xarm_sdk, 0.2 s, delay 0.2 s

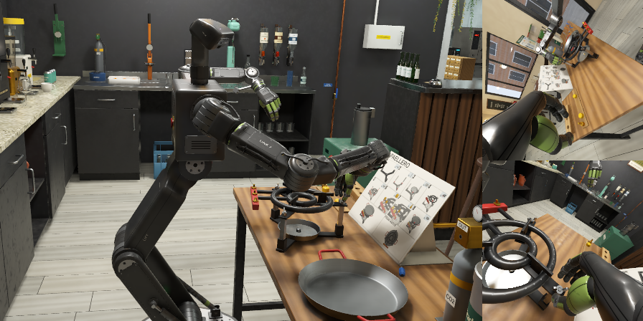R 509 -184 161, -18 3 -98, -7 100 4, 29, tips 15 24 125, 21 69 126, 4 69 125, -12 69 122, -28 72 109. L 404 429 311, 42 -3 -90, -14 98 -10, 26, tips 16 -26 125, 24 -67 125, 6 -67 125, -10 -40 66, -21 -39 60. Base. Camera -147 -1659 734, 19 94 -28, 98 -18 5
right.set_servo_cartesian([508.6, -184.1, 160.8, 177.7, -10.0, -175.4])
right.set_gripper_position(259)
right.move_thumb(14.9, 24.4, 124.5)
right.move_index(20.9, 68.6, 125.6)
right.move_middle(4.2, 68.9, 125.1)
right.move_ring(-12.4, 69.0, 121.8)
right.move_little(-27.5, 71.7, 109.0)
left.set_servo_cartesian([403.8, 429.1, 311.2, -173.7, 24.4, -169.3])
left.set_gripper_position(234)
left.move_thumb(15.5, -26.0, 124.6)
left.move_index(23.7, -67.3, 125.4)
left.move_middle(6.3, -67.5, 125.0)
left.move_ring(-9.9, -39.9, 65.8)
left.move_little(-21.1, -38.7, 59.9)
base.move(0.0, 0.0, 0.0)

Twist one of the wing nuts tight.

right.set_servo_cartesian([506.8, -183.6, 149.0, 177.7, -10.0, -175.2])
right.set_gripper_position(144)
right.move_thumb(15.0, 31.6, 124.6)
right.move_index(20.9, 61.4, 125.8)
right.move_middle(4.2, 62.9, 125.1)
right.move_ring(-12.4, 61.9, 121.8)
right.move_little(-27.6, 65.5, 109.0)
left.set_servo_cartesian([403.9, 429.1, 311.0, -173.7, 24.4, -169.3])
left.set_gripper_position(232)
left.move_thumb(15.2, -25.5, 124.2)
left.move_index(23.7, -67.7, 125.5)
left.move_middle(6.3, -68.0, 125.7)
left.move_ring(-10.0, -40.7, 65.1)
left.move_little(-20.8, -38.6, 60.0)
base.move(0.1, 0.0, 0.0)
